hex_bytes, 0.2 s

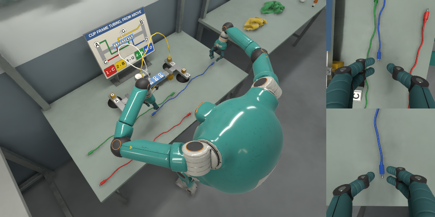R 402 975 1063, -14 98 -14, -71 0 71, 24, tips 0 -21 146, 12 20 147, -12 20 146. L -57 917 593, 14 98 14, 72 -1 -69, 25, tips 0 22 146, 12 -20 147, -12 -20 147. Base. Camera 1040, 1 85 53, 100 -1 0

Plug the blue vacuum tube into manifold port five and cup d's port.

81480983F7F67917FECDE8008008008008008008008008008067F18C580A792810CE7800800800800800800800800800800800800
